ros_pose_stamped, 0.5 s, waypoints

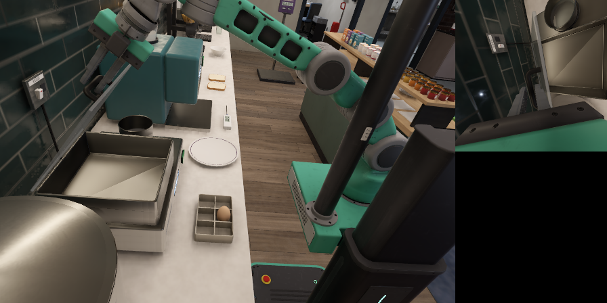R 4 745 1292, -4 60 -80, 1 -80 -60, 21. Camera -563 490 1539, 81 -8 -57, -2 -99 12
pose: {position: {x: 0.0045, y: 0.7447, z: 1.2923}, orientation: {x: -0.948, y: -0.011, z: 0.020, w: 0.317}}
gripper: {position: 0.0209}

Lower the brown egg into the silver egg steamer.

pose: {position: {x: 0.0077, y: 0.6978, z: 1.3360}, orientation: {x: -0.949, y: -0.025, z: 0.014, w: 0.313}}
